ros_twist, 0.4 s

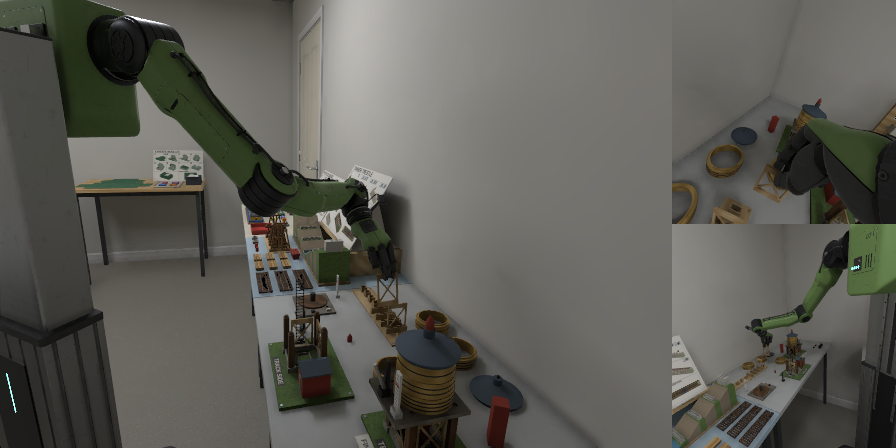R 327 -591 187, 4 -28 -96, -78 -60 15, 0, tips 15 39 124, 24 54 125, 7 54 125, -10 38 59. Base. Camera -476 -795 524, 89 38 -26, 40 -92 3

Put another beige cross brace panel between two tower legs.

twist: {linear: {x: -0.002, y: -0.001, z: 0.000}, angular: {x: 0.01, y: -0.01, z: 0.00}}
gripper: {position: 0.000}
thumb: {thumb_x: 0.000, thumb_y: 0.000, thumb_z: 0.000}
index: {index_x: 0.000, index_y: 0.000, index_z: 0.000}
middle: {middle_x: 0.000, middle_y: 0.000, middle_z: 0.000}
ring: {ring_x: 0.000, ring_y: 0.000, ring_z: 0.000}
cmd_vel: {linear: {x: 0.000, y: 0.000}, angular: {z: -0.253}}
